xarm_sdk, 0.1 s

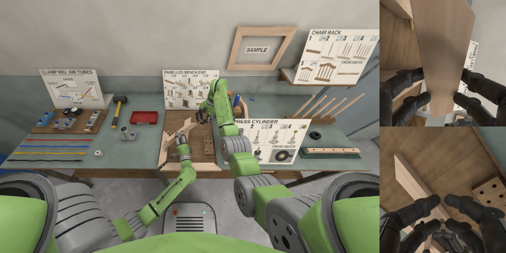R 615 -75 144, -5 27 -96, -63 -76 -18, 4, tips 19 -10 146, 18 10 146, -18 11 147, -18 -11 146. L 527 58 102, 98 20 -9, 5 18 98, 37, tips 19 26 145, 18 -27 146, -18 -23 146, -18 23 146. Base. Head 0 54. Camera 107 0 779, 58 0 -81, 0 -100 0
right.set_servo_cartesian([615.0, -75.0, 144.2, -169.2, 11.9, -37.5])
right.set_gripper_position(26)
right.move_thumb(18.5, -9.9, 146.3)
right.move_index(18.4, 10.1, 146.3)
right.move_middle(-18.4, 10.6, 146.9)
right.move_ring(-18.4, -10.7, 145.9)
left.set_servo_cartesian([527.2, 57.6, 101.8, 95.1, 9.7, 102.2])
left.set_gripper_position(248)
left.move_thumb(18.5, 25.8, 145.4)
left.move_index(18.4, -27.0, 145.9)
left.move_middle(-18.4, -23.3, 145.8)
left.move_ring(-18.4, 22.6, 145.7)
base.move(0.0, 0.0, 0.0)
head.move(0.1, 54.1)

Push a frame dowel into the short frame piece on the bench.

right.set_servo_cartesian([614.7, -75.0, 144.5, -169.2, 11.9, -37.5])
right.set_gripper_position(28)
right.move_thumb(18.5, -10.0, 146.0)
right.move_index(18.4, 10.4, 146.4)
right.move_middle(-18.4, 8.3, 146.1)
right.move_ring(-18.4, -8.6, 144.9)
left.set_servo_cartesian([526.8, 57.6, 102.3, 95.1, 9.7, 102.2])
left.set_gripper_position(149)
left.move_thumb(18.5, -8.9, 128.5)
left.move_index(18.4, 23.0, 115.9)
left.move_middle(-18.4, 20.6, 118.8)
left.move_ring(-18.4, -19.5, 121.1)
